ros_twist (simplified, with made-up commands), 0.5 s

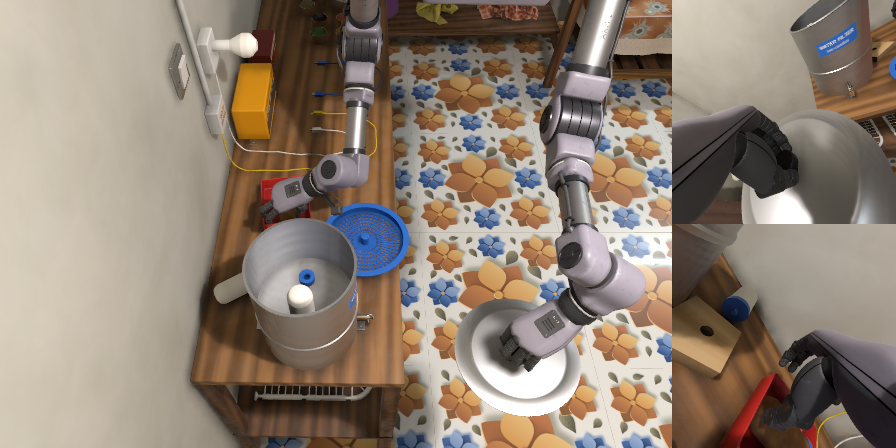R 223 -426 818, -20 -29 -94, 40 -90 19, 61, tips 14 9 125, 24 85 126, 5 85 125, -12 41 60, -27 39 54. L 600 99 976, 0 0 -100, -46 89 0, 25, tips 15 -26 124, 22 -65 125, 5 -67 125, -12 -59 122, -31 -60 109. Base. Camera 1018 -167 1923, -57 -9 -81, -10 99 -4

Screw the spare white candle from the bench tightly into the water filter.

right_twist: {linear: {x: 0.149, y: -0.062, z: 0.021}, angular: {x: 0.19, y: 0.22, z: 1.37}}
right_gripper: {position: 0.065}
right_thumb: {thumb_x: 0.000, thumb_y: 0.000, thumb_z: 0.000}
right_index: {index_x: 0.000, index_y: 0.000, index_z: 0.000}
right_middle: {middle_x: 0.000, middle_y: 0.000, middle_z: 0.000}
right_ring: {ring_x: 0.001, ring_y: 0.000, ring_z: 0.007}
right_little: {little_x: 0.001, little_y: -0.002, little_z: 0.009}
left_twist: {linear: {x: 0.000, y: 0.000, z: 0.000}, angular: {x: 0.00, y: 0.00, z: 0.00}}
left_gripper: {position: 0.010}
left_thumb: {thumb_x: 0.000, thumb_y: 0.000, thumb_z: 0.000}
left_index: {index_x: 0.000, index_y: 0.000, index_z: 0.000}
left_middle: {middle_x: 0.000, middle_y: 0.000, middle_z: 0.000}
left_ring: {ring_x: 0.000, ring_y: 0.000, ring_z: 0.000}
left_little: {little_x: 0.000, little_y: 0.000, little_z: 0.000}
cmd_vel: {linear: {x: 0.000, y: 0.000}, angular: {z: 0.000}}
